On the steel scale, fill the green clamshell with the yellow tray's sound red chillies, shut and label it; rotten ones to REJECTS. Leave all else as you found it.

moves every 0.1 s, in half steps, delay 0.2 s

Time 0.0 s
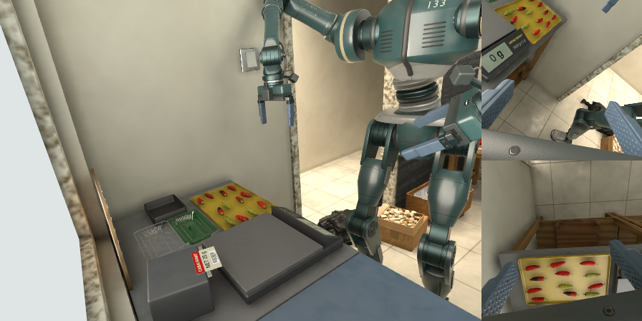C519 R526552484499600499567500426110e542448539 L587548396446552567561469573110e687529385

hold
B500502500
B500506500
B500513500
B500519500
B500525500
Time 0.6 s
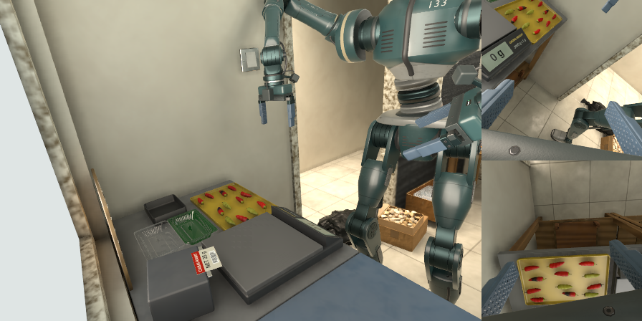C519 R527552483500600499567500426110e543448537 L588548394446552567561469573110e688529383

B500530500
B500534499
B500535499
B500536500
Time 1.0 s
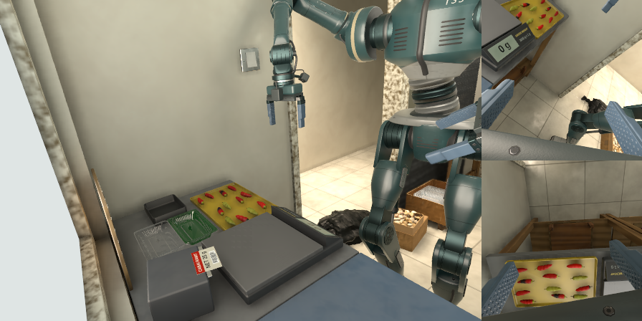C519 R535552474499600499567500426110e551448528 L597548385446552567561469573110e696529374

B500536500
B500534500
B500531499
B500527499
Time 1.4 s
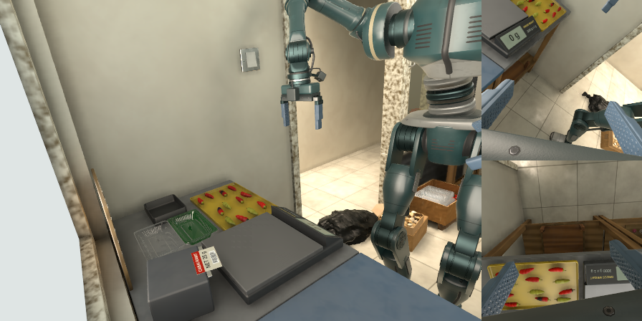C519 R545552463499600500567500426110e561447517 L607548374446552567561469573110e706529363

B500522500
B500516500
B500510500
B501504500
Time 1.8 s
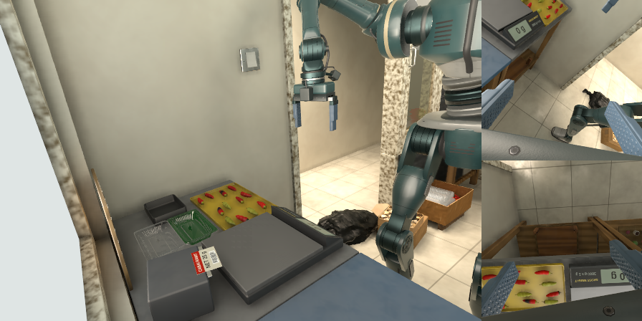C519 R552552455499600500567500425110e568447510 L613548366447552567561469573110e712529355

B507500498
B518499494
B531500490
B542500486
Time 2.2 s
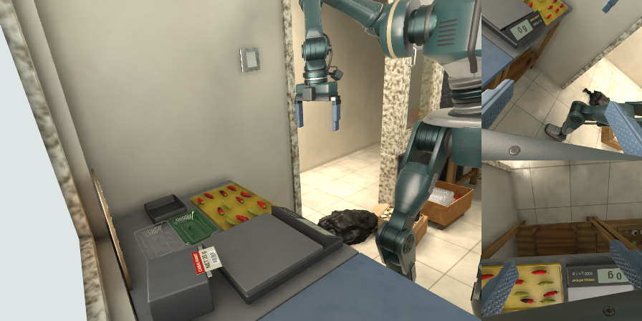C519 R549552454499600499566500425110e566447508 L609548364447552567562469572110e710529353

B551500483
B559499480
B563499479
B566499478
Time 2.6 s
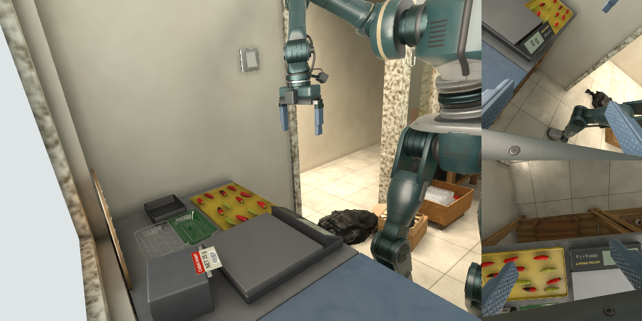C519 R534552447499600499562500422110e553447500 L590548355450552570565469569110e689529338

B567499478
B565498478
B560498480
B553499482
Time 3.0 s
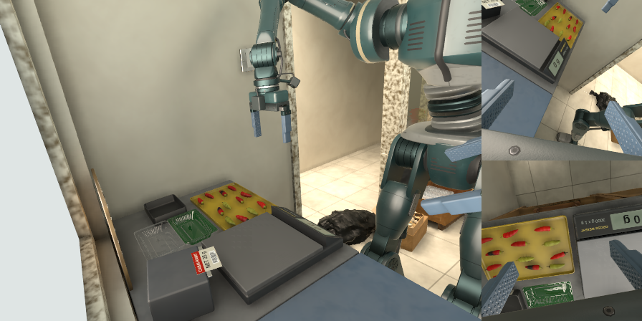C519 R511552438499600500557500418110e533447490 L561548343455552573569469565110e658529320

B545500485
B534500489
B522500493
B510500496
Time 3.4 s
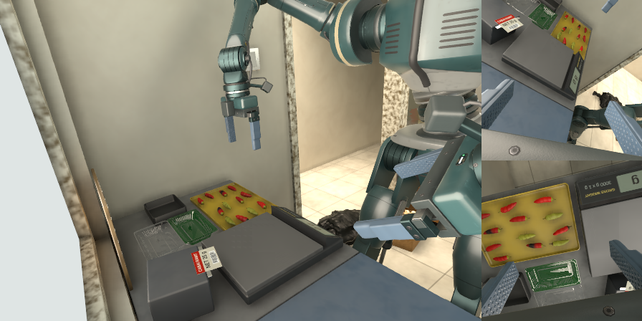C519 R493552433500600500553500415110e519448484 L538549335459552575572468562110e636529308

hold
hold
hold
hold
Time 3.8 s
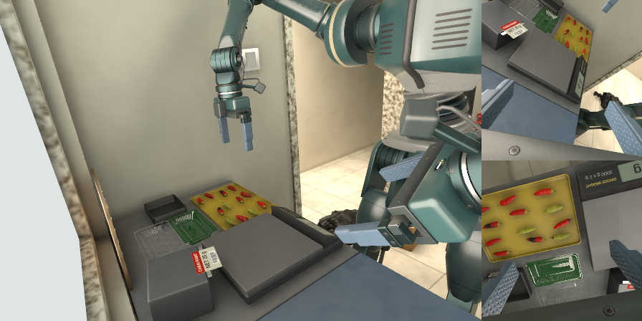C519 R492552433499600499553500415110e517448484 L537548335459552575573469561110e633529307

hold
hold
hold
R500506500 L500506500
R500518500e500518500 L500518500e500518500
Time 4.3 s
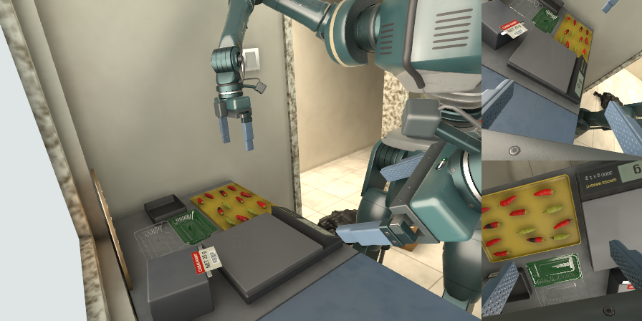C519 R492552433499600500553500415110e517448484 L537548335459552575573469561110e633529307

R500534500e502536501 L500534500e500536500
R500546500e500546500 L500546500e500546500
R500554500e495548496 L500554500e500546503
R500548500e497544498 L500546500e499542502
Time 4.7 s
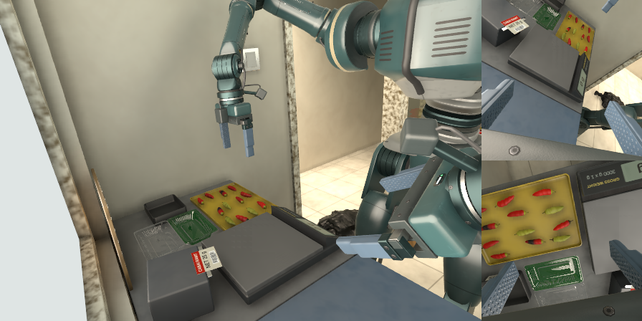C519 R492560433499600500553500415110e517454483 L537556335459552575572469561110e633535307

R500544500e498542499 L500544500e500542500
R500540500e500540500 L500540500e500540500
R500538500e502538501 L500538500e500540500
R500540500e502540501 L500540500e500540500
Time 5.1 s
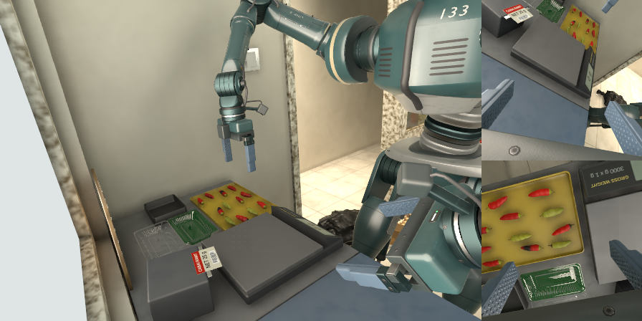C519 R492570433499600500553500415110e517463483 L537566335459552575572469561110e633544307

R500540500e500542500 L500542500e500542500
R500540500e500542500 L500540500e500540500
R500540500e500540500 L500538500e498540499
R500536500e502538501 L500536500e498538499
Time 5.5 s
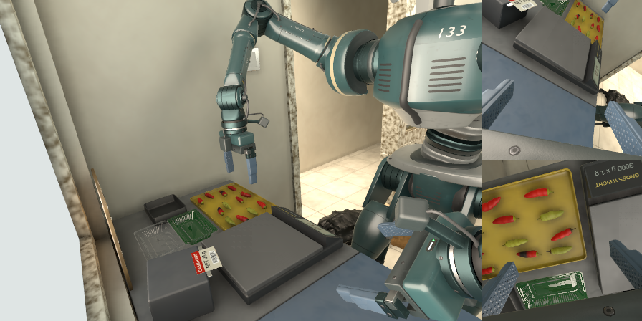C519 R492578433499600500553500415110e517472483 L537574335459552575573469561110e633553307

R500526500e506532505 L500526500e500534497
Re505518504 L500512500
hold
hold
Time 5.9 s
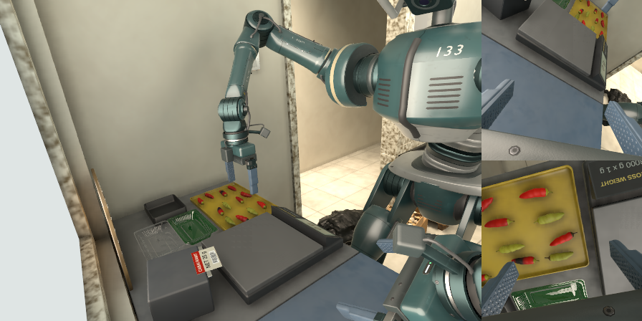C519 R492582433499600500553500415110e517478484 L537579335459552575572469561110e633560307

L500502500
hold
hold
R498500503500502500500
R491496508499508502500
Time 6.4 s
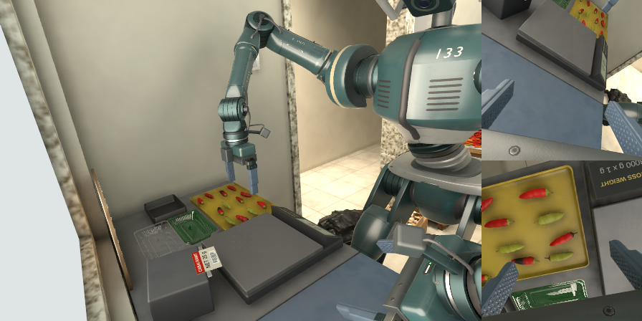C519 R492582433499600500553500415110e517478484 L537579335459552575573469561110e633559307

R484490518498514503500e506500522
R477484528499522504500e508502533
R471480539499530504500e511502543
R466478547498538506500e515502553
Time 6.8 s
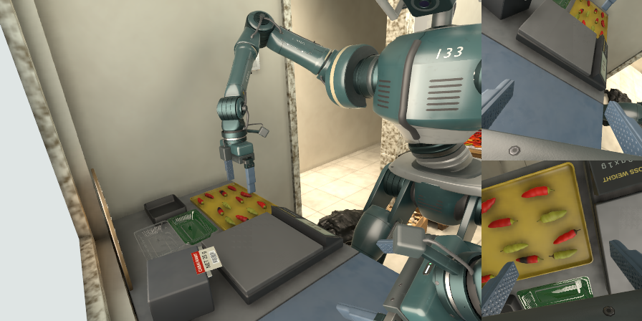C519 R489581436498600499544500410110e518478488 L537579335459552575572469561110e633559307

R464478555495544506500e519506561
R462476564494550505500e523512569
R465478571494558505500e526518576
R469482576492564504500e529528581
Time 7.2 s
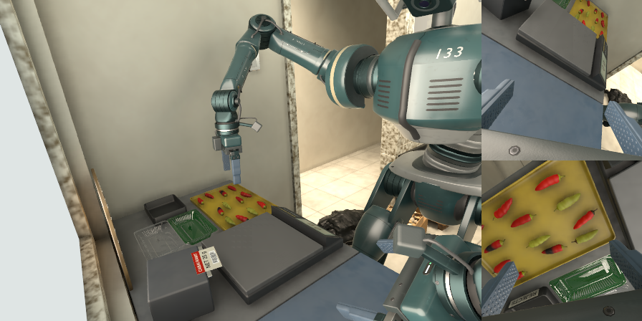C519 R482575448493600497515498401110e522479500 L537579335459552575573469561110e633559307

R475490578490566503500e534538582
R477496578489570502500e535550581
R483504574487574500500e535560578
R486514569487576500500e532572571
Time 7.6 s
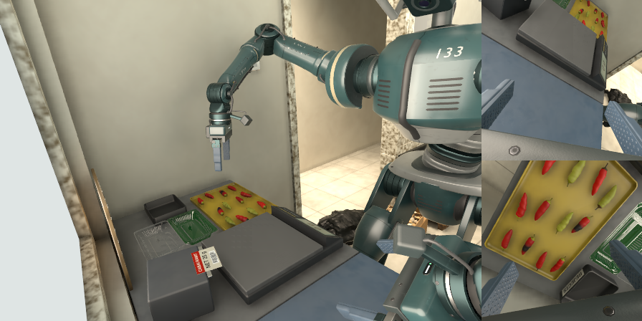C519 R476573464489599494467490406110e529487518 L537579335459552575572469561110e633560307

R490524560487576498500e529584561
R491532546488576496500e523596549
R491538528488578496500e515608536
R490542510489576494500e506612519
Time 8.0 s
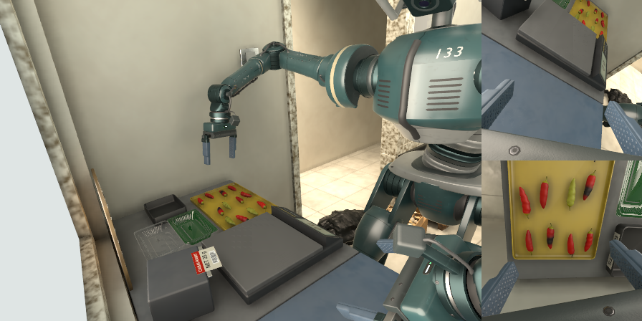C519 R474576476486599491427483434110e536505531 L537579335459552575573469561110e633559307

R491544488489574494500e497612500 Le500502500
R488542469489568494500e487610483
R483532445488564499500e478604466
R483526428491562498500e470594453
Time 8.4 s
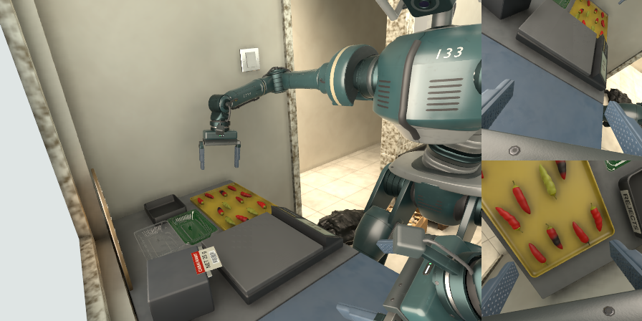C519 R472585477485598490403483483110e535528532 L537579335459552575572469561110e633559307

R481514414492558501500
R480500403490554503500
R482490397491550506500
R484478394491546508500e456542415
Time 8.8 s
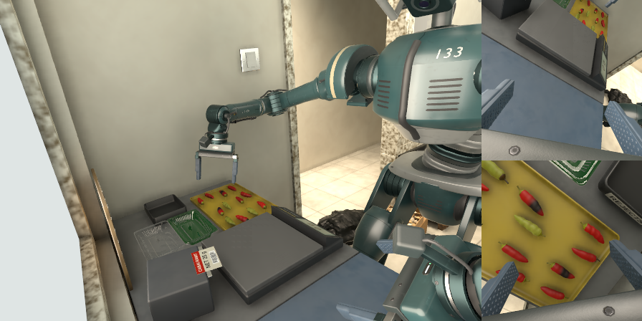C519 R468589458480598490406484532110e528547520 L537579335459552575572469561110e633559307

R485466392490544510500e455526412
R487454396492540511500e458516412
R492450402490536513500e464508414
R495448412490532513500e469500420
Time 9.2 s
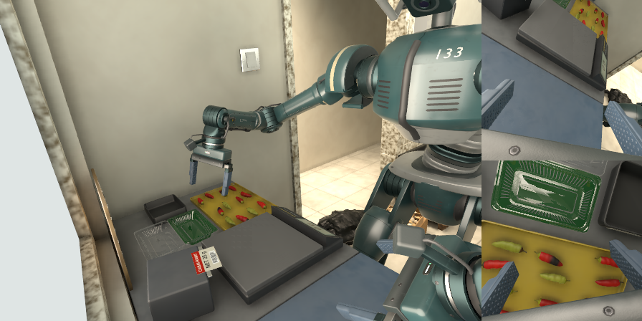C519 R465584439472596491420482557110e519554501 L537579335459552575572469561110e633559307

R498448422490528513500e475496429
R499448430492526514500e478490436
R502454444493520512500
R503460455493516510500
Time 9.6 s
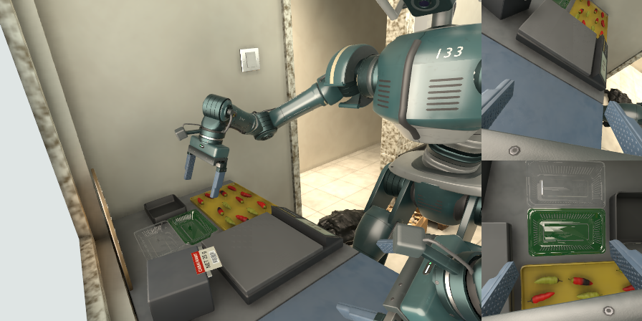C519 R464573421462592493437480575110e513553486 L537579335459552575573469561110e633559307

R504472468494512508500
R503482480496508505500
R500492490
hold
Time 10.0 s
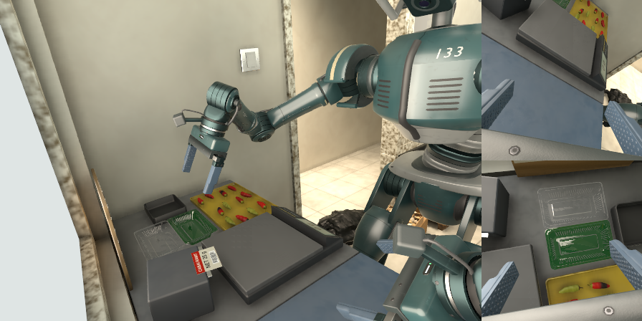C519 R465566412455589494448479582110e511551478 L537579335459552575573469561110e633559307

hold
hold
R500528500499500502460e500494520
R500556500499500502460e499490534
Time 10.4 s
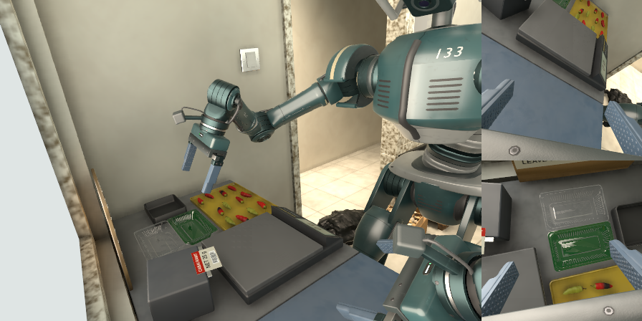C519 R464565411455589494448479583110e511551478 L537579335459552575573469561110e633559307

R500570503500500500460e503496532
R499568502500500500460e507510520
R500570500500500500460
R500568500500500500460
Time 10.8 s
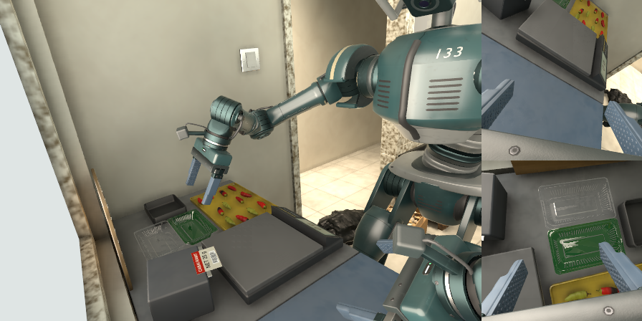C519 R464579411454588494449479583073e511551483 L537579335459552575572469561110e633559307

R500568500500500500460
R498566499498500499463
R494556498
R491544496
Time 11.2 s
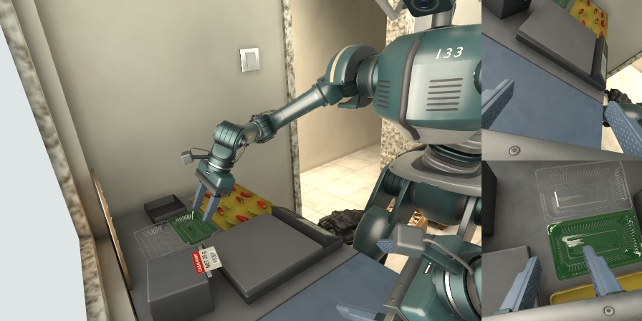C519 R464592411454589494449479583042e514556485 L537579335459552575573469561110e633559307

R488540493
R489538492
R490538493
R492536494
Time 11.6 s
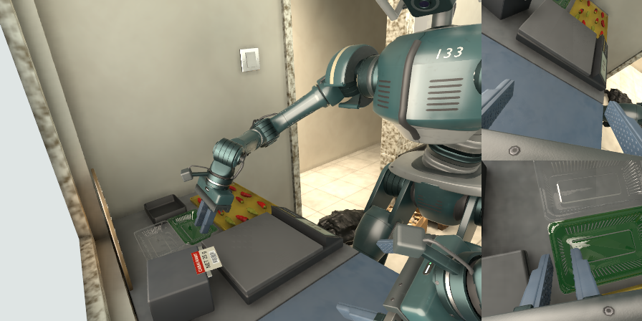C519 R461602410454589494449480583023e515559483 L537579335459552575572469561110e633559307

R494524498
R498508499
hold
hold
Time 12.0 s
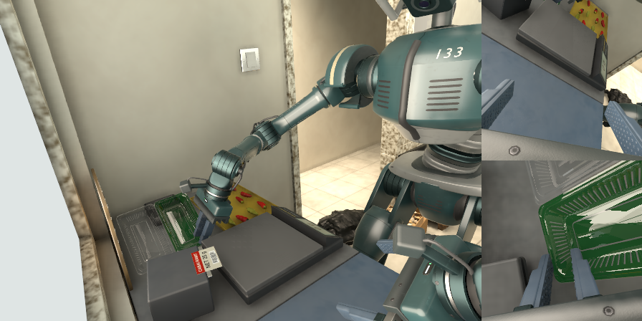C519 R460606409454589493449480583023e516560482 L537579335459552575572469561110e633559307

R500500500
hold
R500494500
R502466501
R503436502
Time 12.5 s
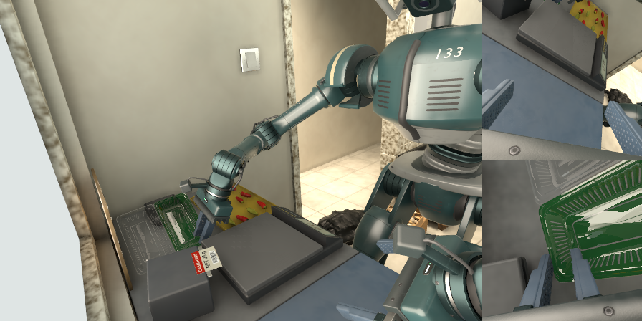C519 R461606409454589493449480583023e516560482 L537579335459552575572469561110e633559307

R513432510
R519448514
R516474509
R505490504
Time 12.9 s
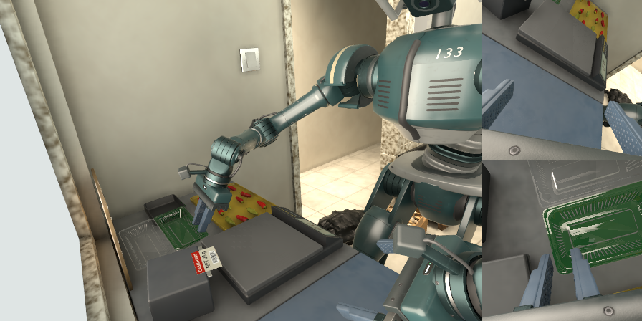C519 R462595411454589493448480583023e514556484 L537579335459552575573469561110e633559307

hold
R500500500
R497502498502500501507
R476514482505498504500
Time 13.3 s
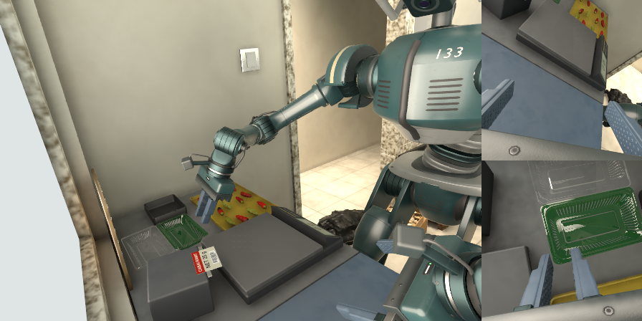C519 R464592411454589493449480583023e514556485 L537579335459552575572469561110e633559307

R453526466506494505500
R445536460506494505500
R447544464506494505500
R462548474505496504500
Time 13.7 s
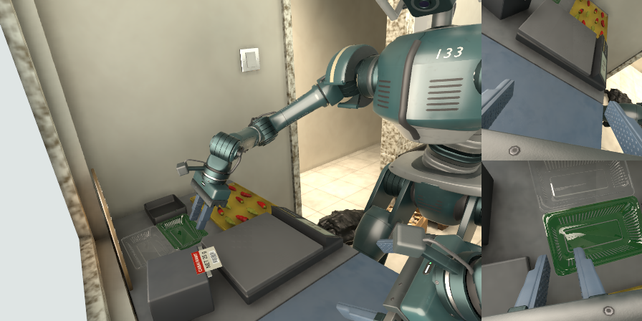C519 R456597406452588496447475581030e513556477 L537579335459552575572469561110e633559307

R479546485
R490530493
hold
hold
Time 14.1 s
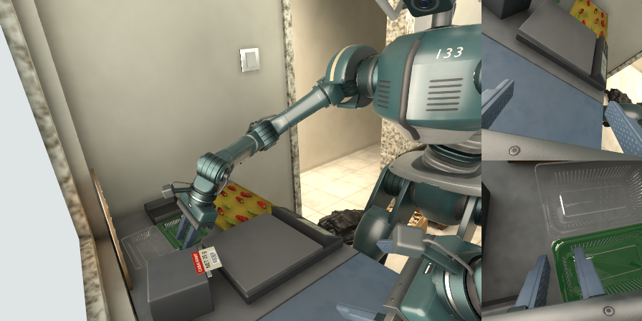C519 R451605402451587497446472579030e513558470 L537579335459552575572469561110e633559307

hold
R502500501500500500497
hold
R500500500500500500497
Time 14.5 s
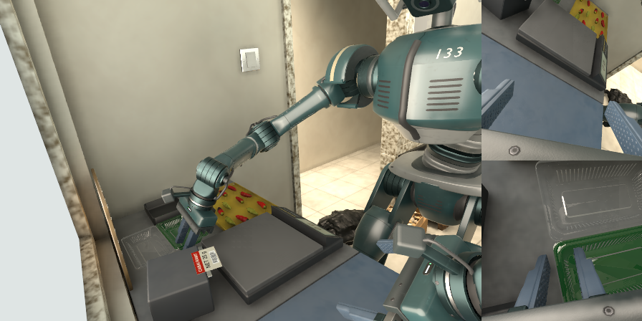C519 R450606402451587497446472579028e513558470 L537579335459552575572469561110e633559307

hold
R500500500500500500497
hold
R500500500500500500497
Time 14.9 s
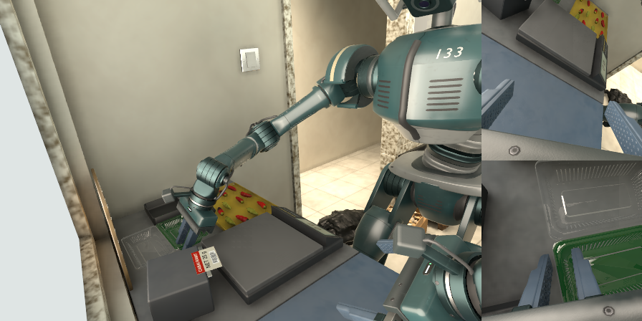C519 R450606402451587497446472579022e513558470 L537579335459552575572469561110e633559307

hold
R500500500500500500497
hold
R500500500500500500497
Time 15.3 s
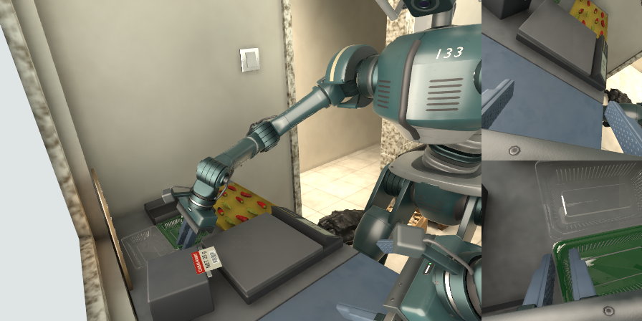C519 R450606402451587497446472579016e513558470 L537579335459552575572469561110e633559307

hold
R500500500500500500497
hold
hold
R500500500500500500497
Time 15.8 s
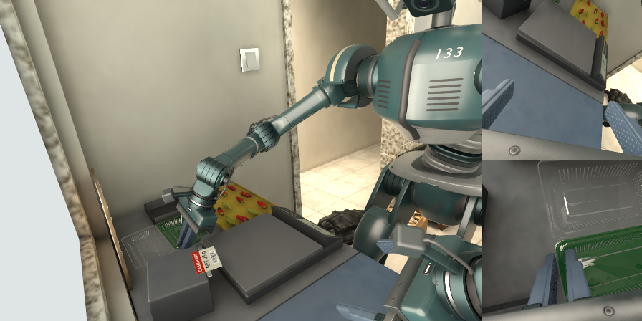C519 R450606402451587497446472579011e513558470 L537579335459552575573469561110e633559307

R500482500
R500450500
R500422500
R501406498
R518412493
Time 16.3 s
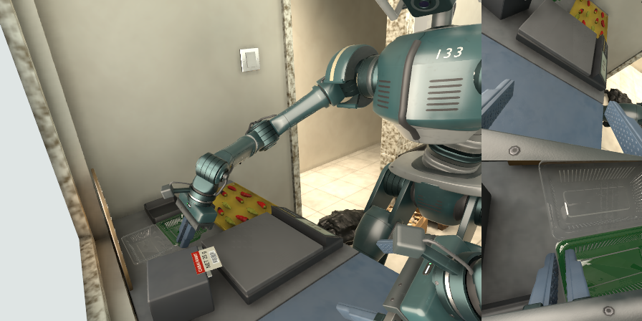C519 R451597402451587497446472579010e512555471 L537579335459552575573469561110e633559307

R549434481
R576466471500502500500
R591486465e498496489
R596500464500502500500e494484488
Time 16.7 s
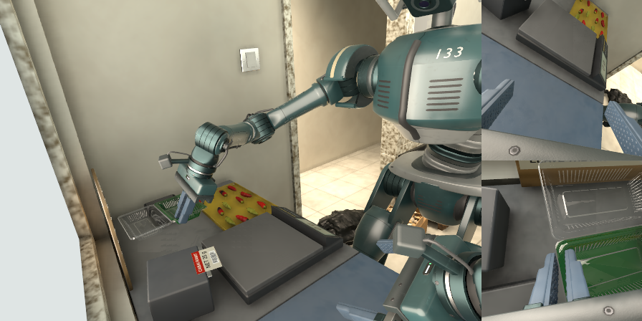C519 R459583399451587497446473580010e510551470 L537579335459552575573469561110e633559307

R593504464e491478481
R595504463501502498500e492476474
R596504464501502498500e490466463
R595502466500504500500e492466460
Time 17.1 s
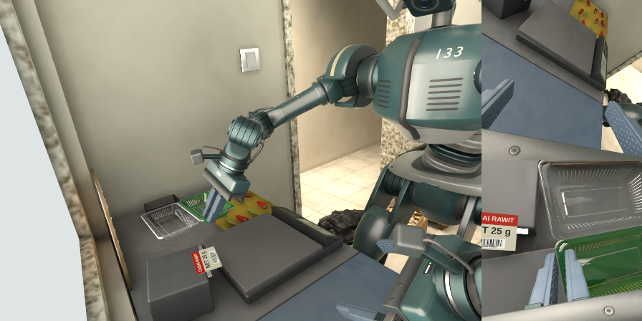C519 R477583392450587497447472580010e509547466 L537579335459552575573469561110e633559307

R595504466e496468452
R596504464e498462442
R593506464501502498500e501458438
R580522469e509484444
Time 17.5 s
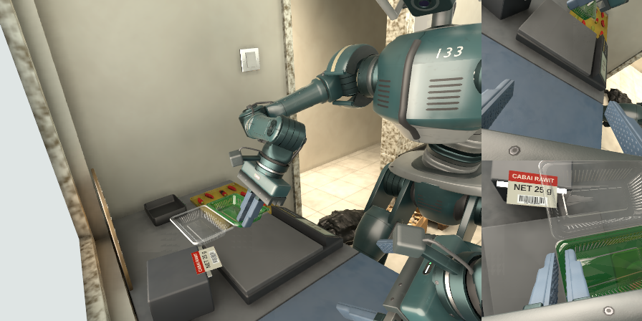C519 R497583384450586498449472581010e508540457 L537579335459552575572469561110e633559307

R555548479
R531560488
R514554495
R504534498
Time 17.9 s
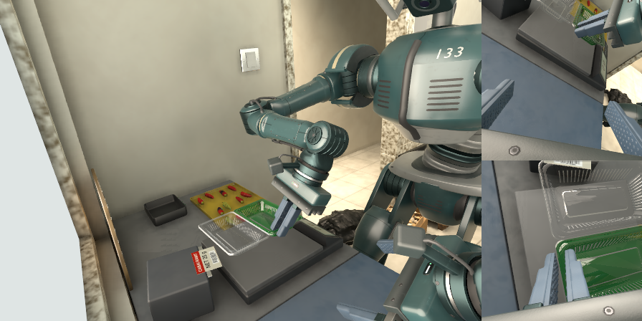C519 R512592378450587499450472582010e510541448 L537579335459552575573469561110e633559307

R500516500
hold
hold
R502480494498502499500
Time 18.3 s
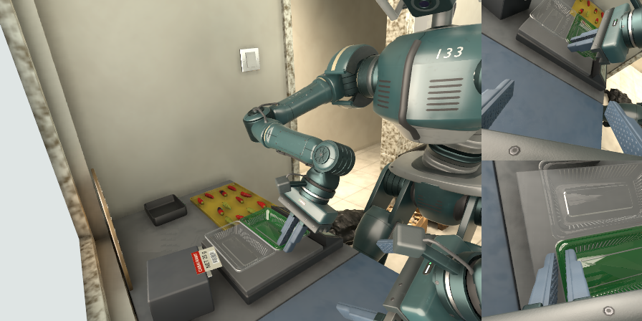C519 R513596378450587499450472582011e511543447 L537579335459552575573469561110e633559307

R505460484498504499500e498470479
R511464461500506500500e505460456
R519486444500506500500e518478441
R521504438500504500500e529498437
